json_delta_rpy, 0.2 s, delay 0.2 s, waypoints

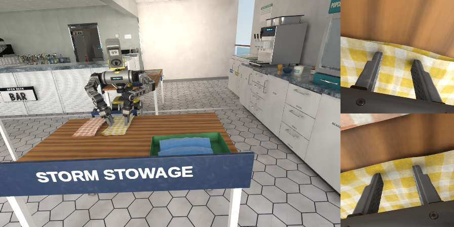R 582 56 819, 0 29 -96, -100 2 0, 45. L 579 174 818, 0 -21 -98, 100 -2 0, 44. Base. Camera 1818 557 1377, -93 -4 -38, -2 100 -6

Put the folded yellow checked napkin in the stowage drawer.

{"right": {"position": {"x": -0.2, "y": 0.2, "z": -4.0}}, "left": {"position": {"x": 0.1, "y": -0.1, "z": -5.4}}, "base": {"forward": -0.6, "left": 0.0, "turn_left": 0.0}}
